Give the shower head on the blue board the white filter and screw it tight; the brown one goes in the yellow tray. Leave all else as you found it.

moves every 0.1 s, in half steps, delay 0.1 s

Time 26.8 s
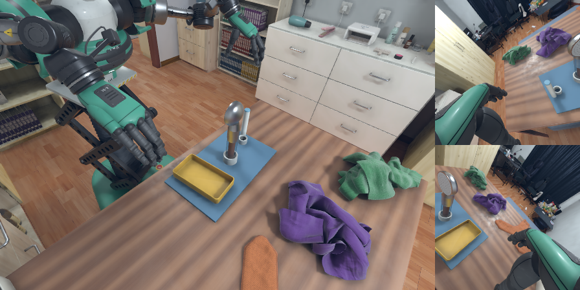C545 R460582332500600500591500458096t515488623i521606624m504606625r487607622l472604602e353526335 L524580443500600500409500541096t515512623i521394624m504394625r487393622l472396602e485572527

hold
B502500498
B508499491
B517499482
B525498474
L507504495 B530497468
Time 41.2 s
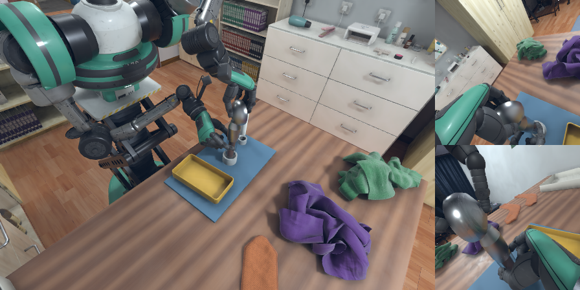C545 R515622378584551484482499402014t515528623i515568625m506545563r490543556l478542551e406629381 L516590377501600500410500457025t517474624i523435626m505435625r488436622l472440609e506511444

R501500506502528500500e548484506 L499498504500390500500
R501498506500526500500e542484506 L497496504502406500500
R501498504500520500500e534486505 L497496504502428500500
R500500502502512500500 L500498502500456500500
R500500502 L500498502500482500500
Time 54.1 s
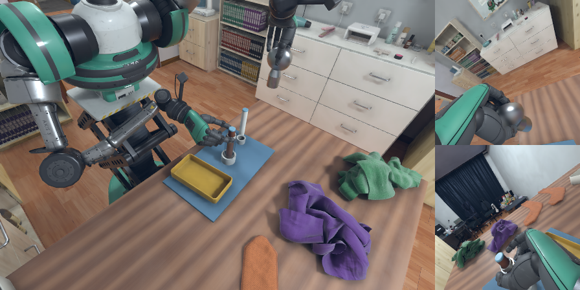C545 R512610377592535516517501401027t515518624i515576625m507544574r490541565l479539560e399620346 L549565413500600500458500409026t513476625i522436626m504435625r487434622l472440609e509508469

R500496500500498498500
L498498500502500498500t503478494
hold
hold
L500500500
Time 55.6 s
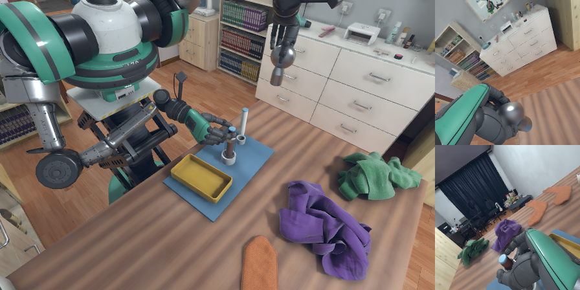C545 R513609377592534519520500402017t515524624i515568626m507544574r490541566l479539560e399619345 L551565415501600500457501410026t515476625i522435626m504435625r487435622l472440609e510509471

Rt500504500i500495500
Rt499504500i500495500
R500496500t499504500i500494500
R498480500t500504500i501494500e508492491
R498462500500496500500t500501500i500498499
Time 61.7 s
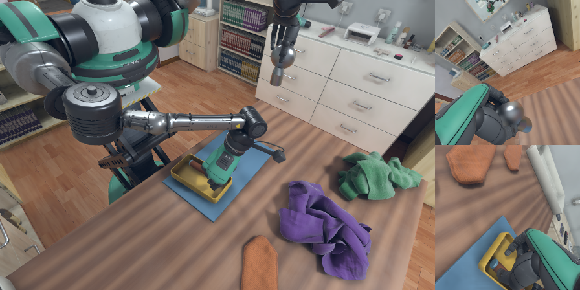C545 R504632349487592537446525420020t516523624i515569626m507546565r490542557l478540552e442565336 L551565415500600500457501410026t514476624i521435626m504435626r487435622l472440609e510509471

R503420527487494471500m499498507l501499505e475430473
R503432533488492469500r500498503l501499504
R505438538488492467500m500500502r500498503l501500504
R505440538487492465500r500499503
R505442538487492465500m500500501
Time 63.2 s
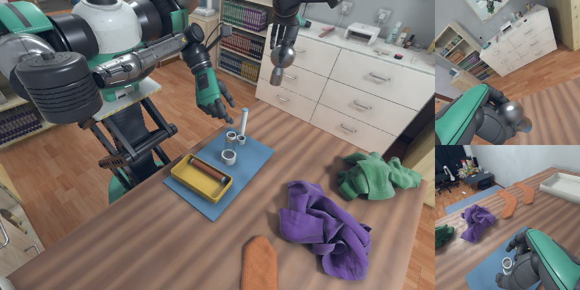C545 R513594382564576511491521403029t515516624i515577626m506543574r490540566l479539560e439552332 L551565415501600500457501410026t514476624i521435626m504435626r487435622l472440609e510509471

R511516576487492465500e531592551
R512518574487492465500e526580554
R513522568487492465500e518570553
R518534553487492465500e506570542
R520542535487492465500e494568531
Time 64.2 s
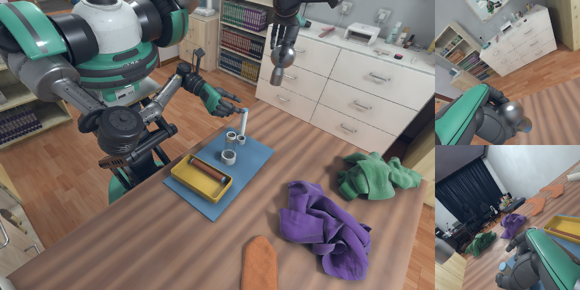C545 R521606406593535509509500400029t515516624i515577626m506543574r490540566l479539560e444589350 L551565415501600500457501410026t514476624i521435626m504435626r487435622l472440609e510509471

hold
R508512502t500505500i500493500e493516505
R516522503500500498500e487532512
R517528506t500505500i500493499e485538515
R515526505t500504500i500492499e487536516
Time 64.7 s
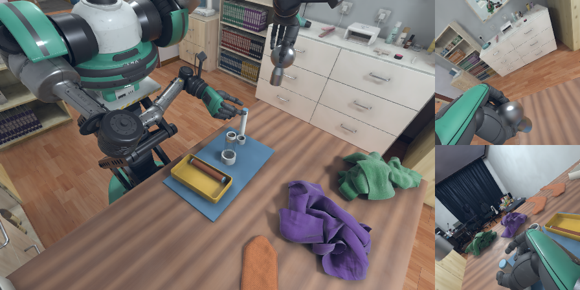C545 R523609407594534509509500400022t515521624i515572626m506543574r490540566l479539560e443593352 L551565415501600500457501410026t514476624i521435626m504435626r487435622l472440609e510509471

R510516502t500504500e490522510
R504506501t500504500
Rt500505500i500496500
Rt500505500i500496500
Rt500505500i500496500
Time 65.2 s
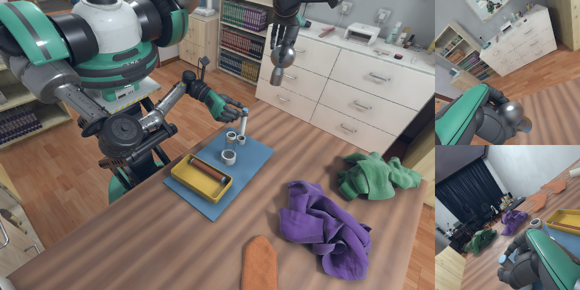C545 R525612407594534509509500400012t515527625i515564625m506543574r490540566l479539560e441598354 L551565415501600500457501410026t514476624i521435626m504435626r487435622l472440609e510509471

Rt500505500i500496500
Rt500502499i500498499
R498496500t500506498i501494498m500500498r500501498l500500498
R500482500m500500497r500500497e496508499
R500464500t501507499i501494499m500500497r500500497l500500497e491514504
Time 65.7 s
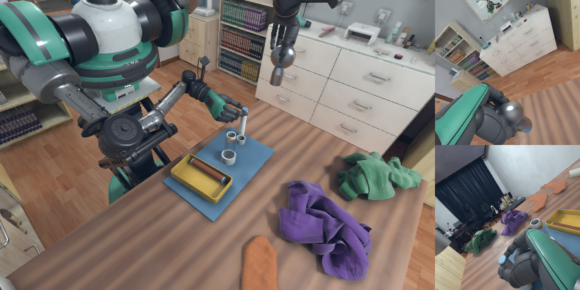C545 R525611407594534509510500400008t515530624i515561625m506543573r490540565l479539558e441598354 L551565415501600500457501410026t514476624i521435626m504435626r487435622l472440609e510509471

R498448500m500500497r500500497e490520508
R496432497m500500497r500500497l501501498e491518513
R495420493500504500500m500500497r500500497l501501498
R493408484500508500500
R487410473500510500500m500500497r499501498l500500498e520468492
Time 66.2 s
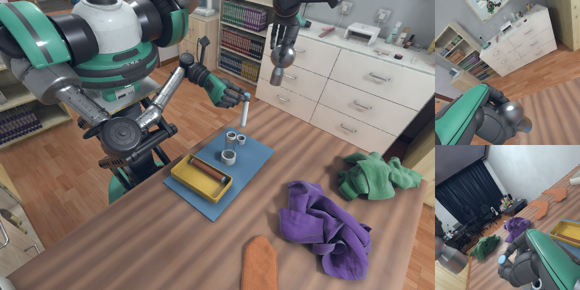C545 R525594406594534507508500400008t515530625i516561626m506544568r491540560l479540555e439601356 L551565415501600500457501410026t514476624i521435626m504435626r487435622l472440609e510509471

R482418460500510498500e517460477
R474442438500512498500e492486468
R465468422500512500500e463528472
R462490415498512500500e447544469
R464502417498510500500e449530459
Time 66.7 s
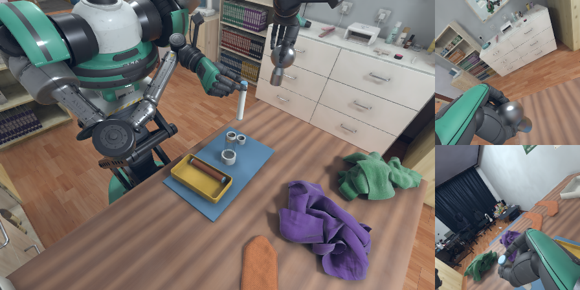C545 R518579390594535498498501400008t515530625i516561626m506544566r490541559l479540553e439598351 L551565415500600500457500410026t514476624i521435626m504435626r487435622l472440609e510509471

R472506435500508500500e459512461
R482504458500506498500
R490500480
R497500495500502500500
R500500500
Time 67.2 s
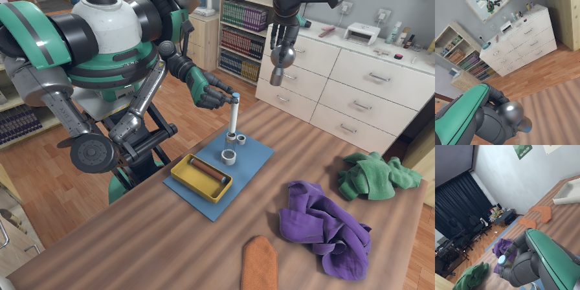C545 R512580377594534493493500400008t515530625i516561626m506544566r490541559l479540553e429602343 L551565415501600500457500410026t514476624i521435626m504435626r487435622l472440609e510509471

hold
hold
R500508500
R500516500
R500520500
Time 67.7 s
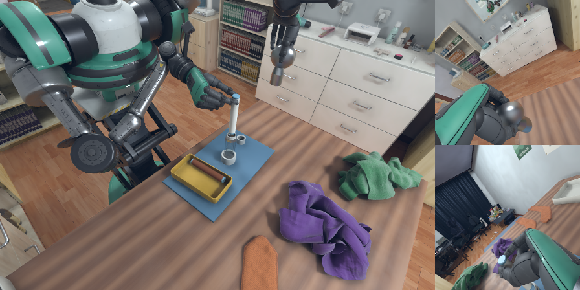C545 R512581377594534493493500400008t515530625i516561626m506544566r490541559l479540553e429602343 L551565415501600500457501410026t514476624i521435626m504435626r487435622l472440609e510509471

R500524500
R500538500502500500500e476528509
R500552500e467536512 Lt501479494i499513495r501503499
R498564500e461538511
R498572500e456544518
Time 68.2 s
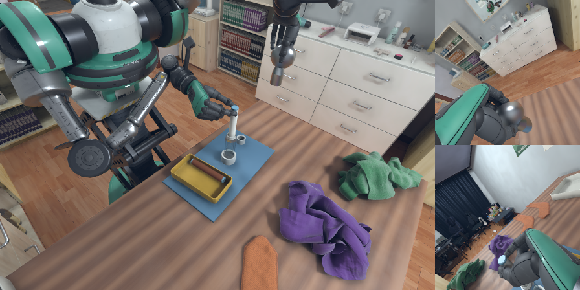C545 R513591377594534493493501400008t515530625i516561626m506544566r490541559l479540553e424608345 L551565415501600500457500410026t515476624i520435626m504435626r488435621l472440609e510509471

R500570500e449550529
R500562500e450546535
R498546500e462532527
R498530500e476520518
R500514500
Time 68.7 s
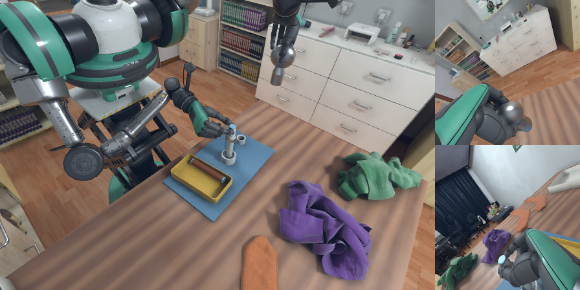C545 R512607377594534494493501400008t515530625i516561626m506544566r490541559l479540553e412619351 L551565415501600500457500410026t515476624i520435625m504435626r488435621l472440609e510509471

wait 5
R500498500
hold
hold
hold
R500498502500504500500t500503499i500497499 L490500490500498500500
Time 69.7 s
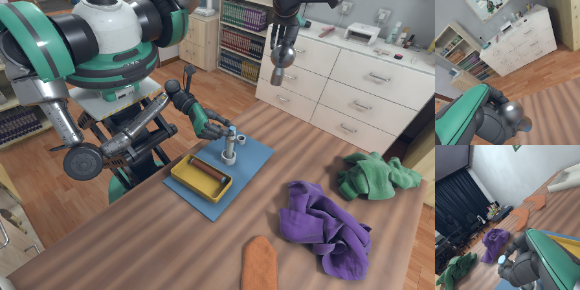C545 R513608377594534493493501400008t515530625i516561626m506544566r490541559l479540553e411620352 L551565415501600500457501410026t515476624i520435625m504435626r488435621l472440609e510509471

R500498502502508502500t500501500i500499500 L480502480500496500500
R500498502501510504500t500499500i500501500 L464506464500492500500
R500498500501510506500t500498500i500502500 L453508452500490500500
R500498502500512508500t500498500i500502500 L444508442500488500500
R500498502500514508500t501497500i500503500 L441510439500488500500e486494440
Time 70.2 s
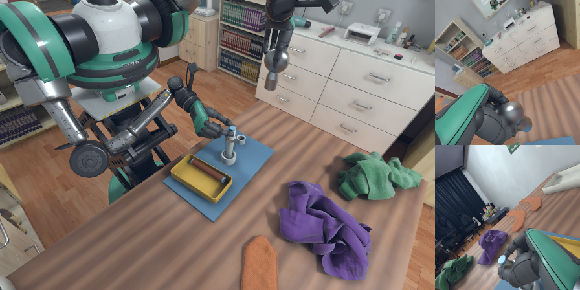C545 R513608377592537488486501401010t515528625i516563626m506544566r490541559l479540553e414620356 L544566408501600500461501408026t515476624i520435625m504435626r488435621l472440609e510509465

R502498502503514507500t500493500i499508500m500500502r500500502l500500502 L439510437500488500500e482496437
R502500502503514507500t500489500i500513500m500498504r500498503l500500503e516504534 L439510439500488500500e482502437
R500508502502514509500t500487500i500515500m500498504r500498503l500500503 L439512439498486502500e482506439
R500518502502516509500m500500505r500499503l500500503 L439510437498486502500
R501530504500514508500m500502504 L441512437500488500500
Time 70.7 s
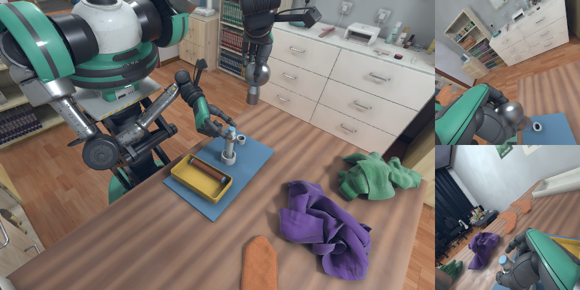C545 R513609377587544477474502404028t515517625i515577626m506542570r490539561l478540556e419621363 L527569391501600500472501404026t515476624i520435625m504435626r488435621l472440609e505509448

R501540506501514506500r500500502 L444514442500488500500
R501546506501512506500m500501502l501500501e510496512 L456526456500486500500
R501544504501512506500m500500501r500501502e514490501 L471534472498486500500
R502534502503510507500t500501500e516490499 L486534487498490502500
R501524504503508505500l500499501e514492501 L496530497500492502500
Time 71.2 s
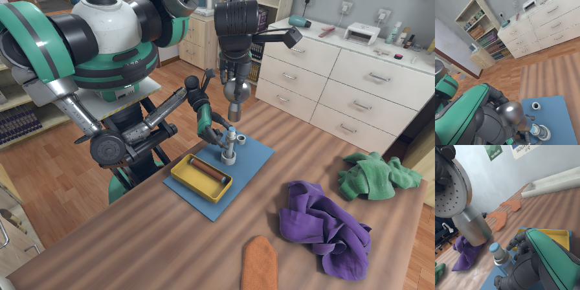C545 R513619378580549466461500408036t515512625i515581626m506544574r490539564l479540558e421620368 L515575378501600500485501401026t515476624i520435625m504435626r488435621l472440609e501513434

R502512502 L500516500
L500504500
R498500500500500502500r500500501
hold
hold
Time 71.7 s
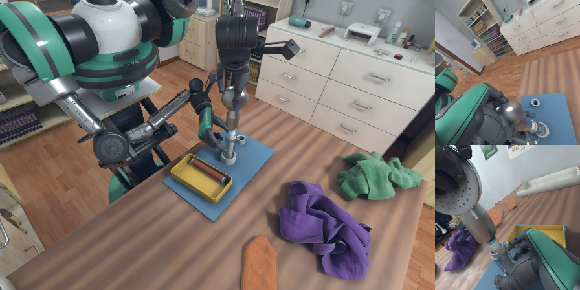C545 R513623378578551464458500409035t515512625i515581626m506544574r490540566l478539559e423619368 L514580378500600500488500401026t515476624i520435625m504435626r488435621l472440609e502515433

R500500498t500502500i500497500 L502510500t501475493i500515496m500508497
Rt500504500i500495500e506494491 L502522500t503462485i500522492m501512495r500504499e499502496
R500500498t500504500 L500530500t504458481i500524490m501513494r500505499e495502493
Rt500504500i500494500 L498532500t504457481i499526490m501514494l500501500e495502493
Rt500504500i500494500 L500530500e497504493
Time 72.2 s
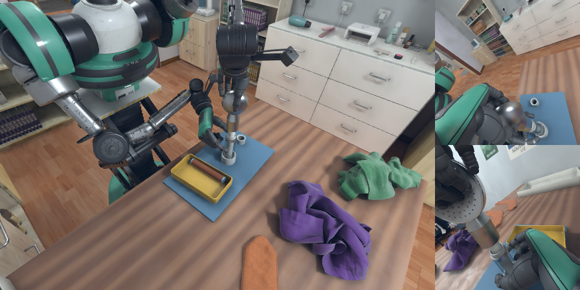C545 R513623378578551464458500409030t515516625i515577626m506544574r490540566l478539559e424619367 L514584377500600500488500401025t515475624i521435626m504435625r488435622l472440609e501516432

R500498500t500505500i500494500 L500524500r501506498e499504494
Rt499505500i499494500 L500520500e499504496
Rt499506500i499494500 L500514500
R500500500500498500500t500506499i500498499 L500510500500506500500
R502500500500496500500t500506499 L500512500500514500500t502458480i505527489r500503499
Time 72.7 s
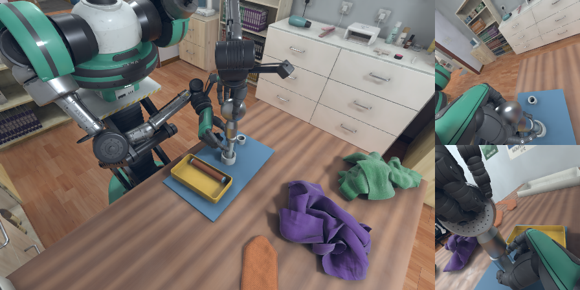C545 R513623378578551464458500409019t515522625i515570626m506544574r490540566l478539559e424619367 L514589377500600500488500401024t516474624i515435625m504436625r488438621l472441609e501516430

R502500500500494500500t501509498i502487497r500501499 L502512498500526500500
R500500498500490500500t502524493i504471491m500500497r500500497l501500498e484508497 L502510498500538500500
R498500498500486500500t504538484i507458481e472514498 L502510498500554500500
R498498498500482500500t505542481i508457478m500500497r500500497l501500497e466516495 L500508498502570500500
R500498498500476500500m500500497r500500497 L498502498502590500500e518488540
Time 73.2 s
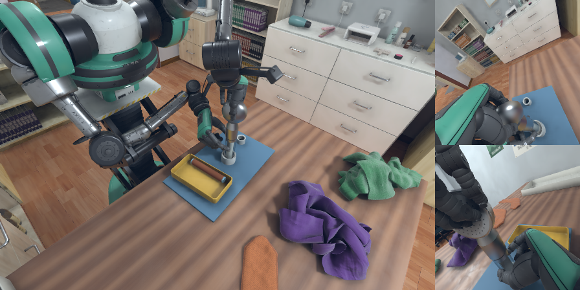C545 R513623378580552470465500406015t515525624i515567625m506544572r490540564l479539558e420620366 L515591377501600500461500408024t516474624i520435626m504436625r487437621l472441609e501514432

R501498496500474500500m500500497r500500497l501500497 L498502500500604502500t500458481i500526490e543504560
R501498496500472500500m500500497r500500497 L498502498500610502500
R501498496500472498500m500500497r500500497l500500498 L498502498500610500500
R499498496500472498500m500500497r500501497l500500498 L496502497500610500500i503527489
R499498496498472500500 L496502499500612500500e534508595
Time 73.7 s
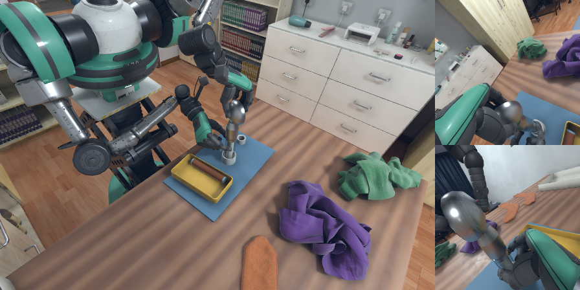C545 R513623378585552490488500401015t515526624i515568625m507544567r490540560l479539554e412622358 L515591376500600500403500475024t515474624i516435626m504436625r487437621l472441609e508512448

R501498496498472500500m500500497l500501498 L496502501500612500500
R501498496500470500500 L496502501500612502500e534532603
R501498494500470500500m500501498r500501499l500501499 L496502501500610502500
R501498494500472500500 L496502501498608500500e527550587
R501498496500474498500 L496502501498602502500
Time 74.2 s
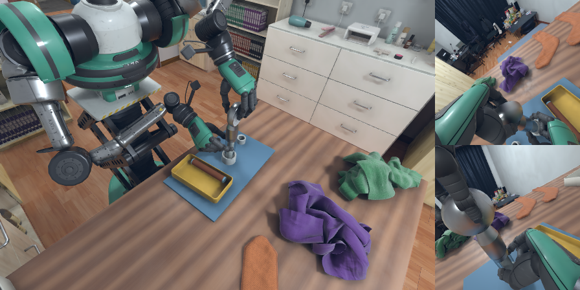C545 R513623378585552512514500401015t515526624i515568625m507544563r490541557l479540552e404619347 L514591376500600501428500569024t515474624i517435626m504436625r487437621l472441609e517519473

R501498496500476498500t505540481r499501499l500501499 L498502502498594502500
R503498496500478500500 L500500500498590502500e524568531
R503498496500478500500e487478465 L500500500498588500500t500458481i503528489e530588512
R503498496500476500500 L500500502498590500500e532598494
R503498496500474500500 L501502504500596502500i501526490
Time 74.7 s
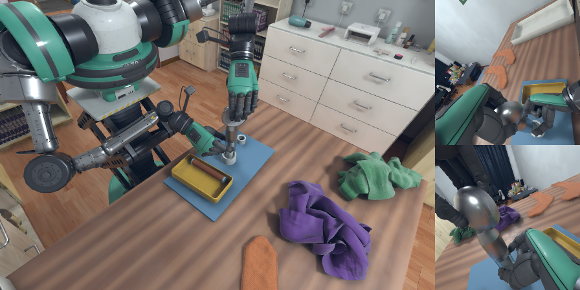C545 R513623377580552530535500406015t515527624i515569625m507545563r490542556l478541551e398614338 L513591376501600501506499600024t515474624i519435626m504436625r487436621l472441609e524536484

R503498496500472500500 L501502504500604502500i496521492
R503498496500472500500 L500500502500610502500i495518493
R501498496500472500500 L498500502500612502500
R501498496500472500500e488462469 L500500502500612502500t506456480i498521491e499516402
R502498498500472500500 L500502502502612502500
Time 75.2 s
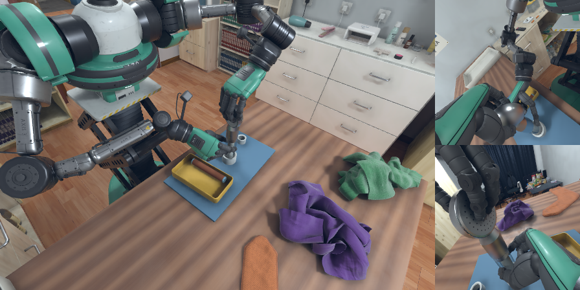C545 R513623377570552549557500418014t515528624i515569625m507545563r490542556l478541551e393607329 L513591377501600500585499553025t511476624i522437626m505435625r487434622l472441609e528549470

R502498498500472500500 L500502502502610500500e482492396
R502500498500470500500 L500502502500610500500i500523491
R502498498500470500500 L502500502500612500500e471486411
R504498499500472500500 L502502500502608500500e464462423
R504498499500478500500 L502500500502588498500e462436443
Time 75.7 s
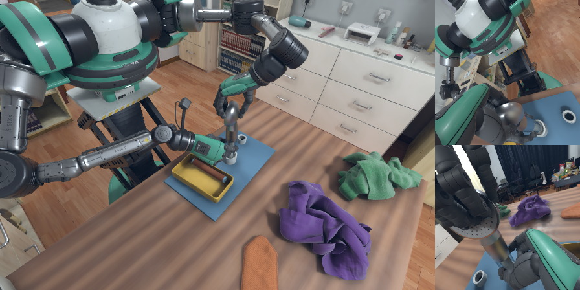C545 R513623377555552566577500436014t514528624i515569625m507545563r490542556l478541551e393597322 L513591378500600499590499456025t512475624i521436626m505435625r487434622l472441609e524549445

R502498498500484500500 L502500500502564498500t506457481e467440463
L504500503502534500500
R500498502500496500500 L502500502500512500500
hold
R500498500
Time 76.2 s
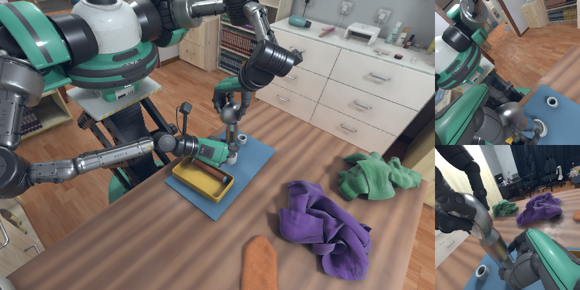C545 R513623377546551572584500446014t514528624i515569625m507545563r490542556l478541551e394591318 L514591378500600500558500418025t513475624i521436626m505435625r487435622l472441609e517538436

R500498500t505530489i506465486r500501500
R500496500500502500500t502511497i502487497 L500500500500496500500
Rt500499500i500501500r500499500 L500498500500492500500
R500496502500502500500i500502500r500499500 L500496500500492500500
R500496502500502500500t500499500i500502500 L500496502500490500500t506456480r501506498
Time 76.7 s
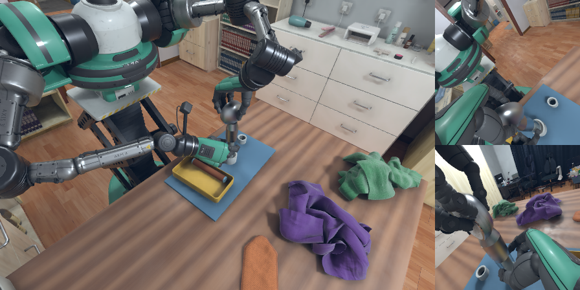C545 R513623377547552572584500445018t513525624i515571626m507545563r490542556l478541551e394591318 L514591378501600500561500420025t513475624i521436626m505435625r487435622l472441609e518538437

R498496502500506500500t501499500i500502500 L500496502500476500500e504492513
R500496502500512500500t501494500i500504500m500500502r500500501l500499501 L500496502500458502500
R500498502500518500500t502491500i500506500m500499506r500498503l500499503 L500494502500430502500
R499500504500524500500t501493500i500503500r500499506l501498506 L500496502500408500500e526496564
R499500504500528500500t501497500m500500506r500499504 L500496502500396500500
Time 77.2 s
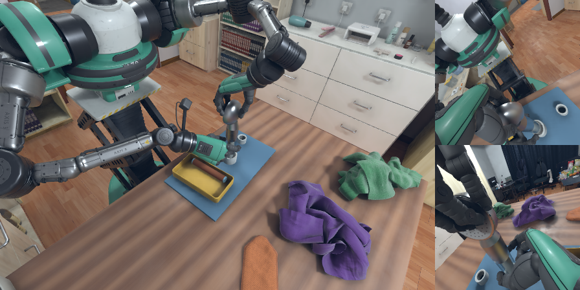C545 R513622377554552567578500437027t514518624i515577626m507544567r490540558l478540553e393595320 L514590378501600500587500451025t514475624i521436626m505435625r488435622l472441609e520538441

R497500504500528500500m500500506e501538527 L500496502498394500500
R497500504500528500500r500500502l500500502 L498496500498394502500e523504600
R497500505498528500500 L498496498498394502500
R497500505500528500500r500500502l500500502 L498496498498394500500e503490596
R497500504500528500500r500500502 L500496498500394500500
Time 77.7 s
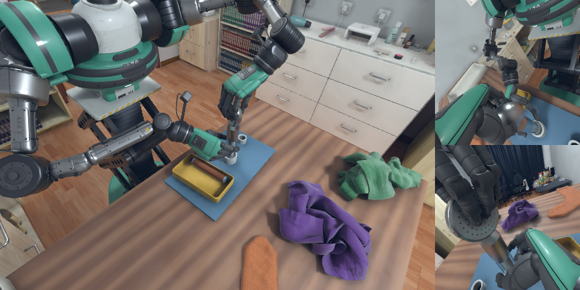C545 R514622377569552550559500419029t515517624i515577626m507544574r490540563l478539558e393605328 L514590378501600501589499545025t514475624i521436626m505435625r488435622l472441609e526538465

R497500504500528500500r500500502l501500502 L501496496498394500500t507457480i499524490e483464574
R497500505500526500500r500500502 L501498496498396500500
R497500505500524500500 L498496498498404500500e464430538
R499500504500524500500 L498496498498412500500
R499500504500522500500 L500496498500418498500
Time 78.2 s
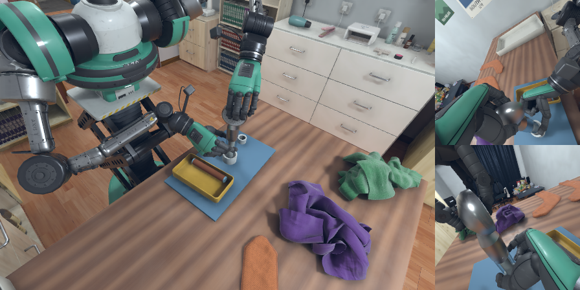C545 R513622378579552532538500407029t515517624i515577626m507544574r490540566l479539560e397613336 L514590377500600500517500598025t516475624i523436626m505436625r488436621l472441609e521527482

R497500504500520500500e520514524 L500496498500422498500
R497500504500520500500 L502496498500424498500e431408460
R499500504500520500500 L504498501500420498500e453444460
R499500504500522500500 L504500501502414498500e487484461
R501500504500524500500 L504498499500410500500e511510455
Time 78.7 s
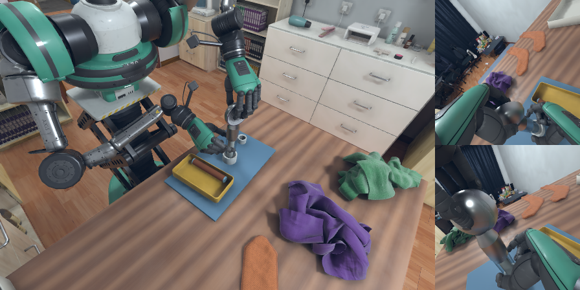C545 R513622378584551517519500402029t515517624i515577626m507544574r490540566l479539560e402618344 L515590377500600500447500585025t516475624i523436626m505436625r488436621l472441609e506505475

R501500504500526500500 L504498499500402498500e526526442
R501500506500526500500 L504498501500396498500e533540427
R499500506500526500500 L504498503502394500500e517532416
R499500504500528500500 L502498502502394500500
R499500504500528502500 L500498502502394498500
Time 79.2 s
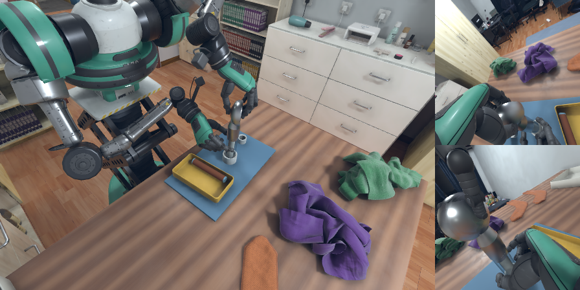C545 R513622378586551496495500400029t515517624i515577626m507544574r490540566l479539560e409621354 L516590377500600499400500509025t516475624i523436626m505436625r488436621l472441609e511511460

R501500506500526500500 L500498502502394498500
R501500506500526500500 L499498504502394500500e478516424
R503500505500528500500e527504548 L499498506502394502500
R505498503500528500500 L499498504500394500500
R508500502500526500500e537490530 L499498504502402500500
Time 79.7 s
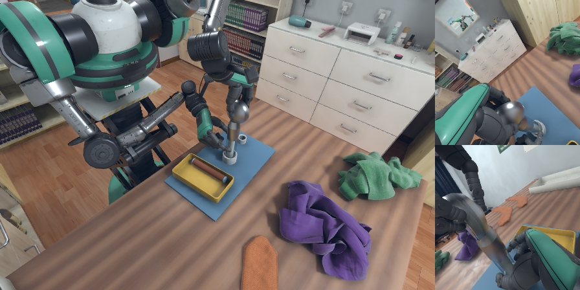C545 R514622378582551475470500405029t515517624i515577626m507544574r490540566l479539560e417622366 L516590378500600499437500422025t516475624i523436626m505436625r488436621l472441609e506514439

R510498500500520500500e536482511 L497498504502422500500
R508498500500512500500e527486506 L498498502500448500500e495510483
R504500501500506502500 L498498500500476500500
hold
R498498500500500500500
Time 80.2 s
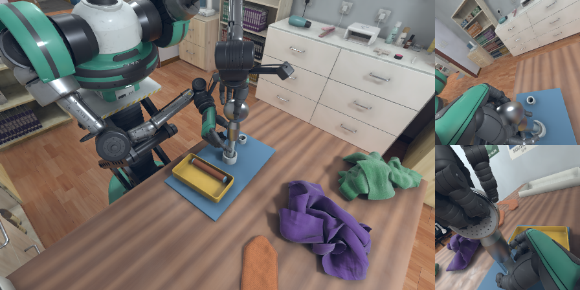C545 R515622378578552464458500409029t515517624i515577626m507544574r490540566l479539560e424619370 L516590378500600500483500401025t516475624i523436626m505436625r488436621l472441609e505519432

hold
hold
hold
Rt500501500i500497499 L500498502500504500500
R500500500t500505500i500493499e506494489 L500498502500506500500
Ri500494500e509490485 L500498502500506500500
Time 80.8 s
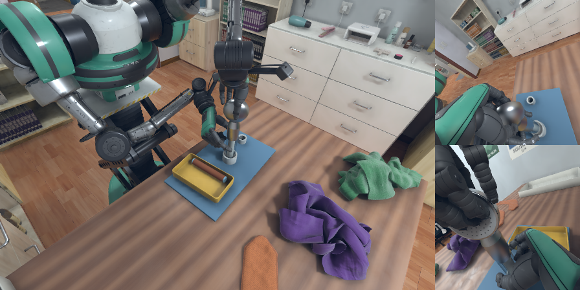C545 R515622378578552464458500409027t515517624i515575625m507544574r490540566l479539560e424619370 L516590378500600500481500402025t516475624i523436626m505436625r488436621l472441609e505519432

Rt500504500 L498498500500504500500
Rt500503500i500496500e505494493 L498498500500506500500
R500500502t500503500i500495500 L500498500500510500500
Rt500504500i500495500 L500498500500524500500
R502500500t500504500i501500500e508494491 L500498500500540500500
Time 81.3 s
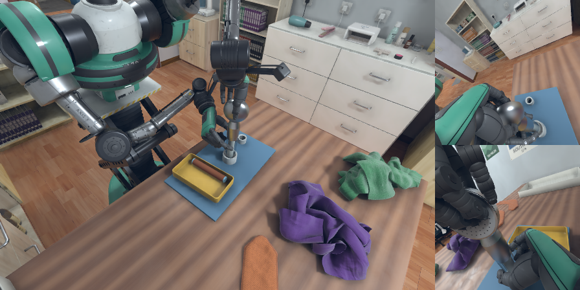C545 R515622378578552464458500409018t515523624i515568626m507544574r490540566l479539560e426618367 L516590378500600500474500403025t516475624i523436626m505436625r488436621l472441609e505518433

Rt500505499i501493498l500500499e511490488 L500498500500564500500
R504498499t501514497i503482495m500500498r500500497l500500498 L500498498500582500500i497525489m499513495
R506498499t501518495i503479494m500500497l501500497 L498498498500590500500e504474542
R504498499t501519495i503480494m500500497r500500497 L498500498500590500500
Rt502521494i503477492m500500497r500500497l501500497 L498500498500590500500
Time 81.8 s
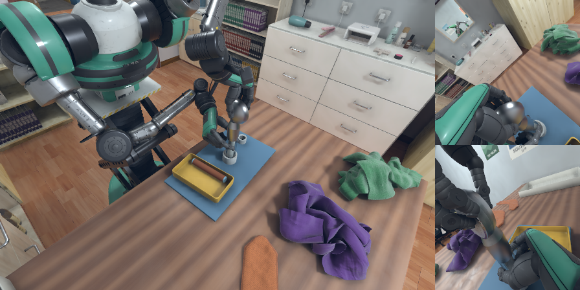C545 R516622377578552464458500409012t515527624i516565625m507544571r490540563l479539558e427616366 L516590377500600500419500441025t517476624i526437626m504436625r488436621l472441609e506514440

R502498500t503522493i504475491m500500497r500500497 L498500498500592500500e518486565
Ri504476491m500500497r500500497l500500498 L498500498500592500500
R502500502t503526491i504472489m500500497r500500497l500500498 L496500499500590500500
Rt504529489i505468486m500500497l500500498 L496502499498590502500e528514583
Rt504532486i504465482m500500497r500501498l500501498 L496500499498592502500
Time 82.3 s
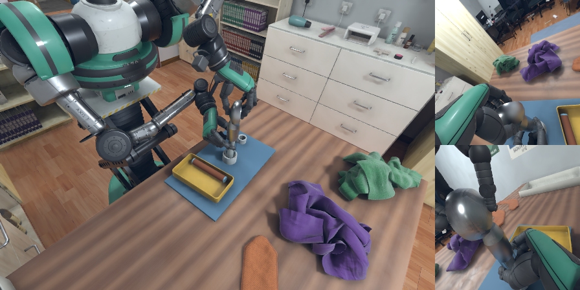C545 R516623377578552464458500409010t515530623i519565626m507544567r490540559l479539554e427616366 L515590377501600501402501521025t516476624i526437626m504436625r488436621l472441609e511512457

Rt505534484i505461478m500500497 L496500501500592500500
Rt505527489i506467485r500501498l500501498 L496500501500590500500i493525489m500512495e525540578
Rt504519494i504475490m500501498r500501498 L496500499500590502500
Rt504514496i504479493 L496500499498592502500e519546559
R500500500t504519493i504476490r499501499l500501499 L498498500498590502500t506453479m500510496r500504499
